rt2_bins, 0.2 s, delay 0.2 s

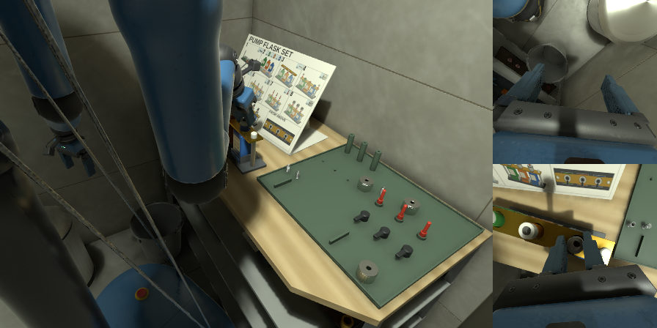R 470 17 865, 47 5 -88, 10 -99 0, 28. L 143 510 607, 0 0 -100, -30 95 0, 94. Base. Camera -111 -480 1290, 61 51 -61, 66 -75 2

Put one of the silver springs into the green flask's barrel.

0 128 128 137 128 128 128 155 128 128 128 128 128 128 0 128 128 128
